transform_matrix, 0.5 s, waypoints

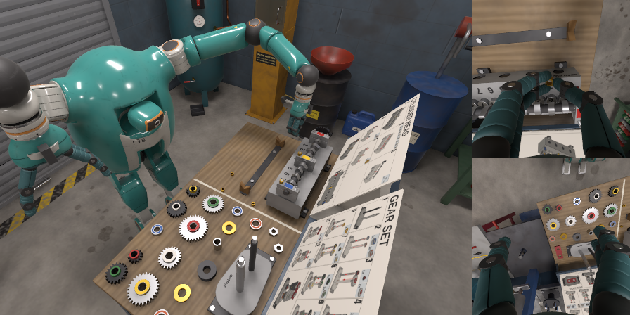R 418 -319 1205, 0 0 -100, 0 100 0, 126, tips 0 -75 146, 12 74 147, -12 74 147. L 510 424 973, 0 -1 -100, -7 100 -1, 1, tips 0 10 145, 12 -8 146, -12 -8 146. Base. Camera 901 -341 1629, -49 53 -70, 73 69 1
right matrix: -1.000 0.000 0.001 0.418 0.000 1.000 0.005 -0.319 -0.001 0.005 -1.000 1.205; gripper: 0.126; thumb: 0.000 -0.075 0.146; index: 0.012 0.074 0.147; middle: -0.012 0.074 0.147
left matrix: -0.998 -0.068 -0.002 0.510 -0.068 0.998 -0.009 0.424 0.002 -0.009 -1.000 0.973; gripper: 0.001; thumb: 0.000 0.010 0.145; index: 0.012 -0.008 0.146; middle: -0.012 -0.008 0.146
base: 0.000 0.000 0.000

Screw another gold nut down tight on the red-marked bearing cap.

left matrix: -0.600 -0.800 -0.003 0.556 -0.800 0.600 -0.008 0.486 0.008 -0.002 -1.000 1.000; gripper: 0.000; thumb: 0.000 0.003 0.142; index: 0.012 -0.002 0.144; middle: -0.012 -0.003 0.144
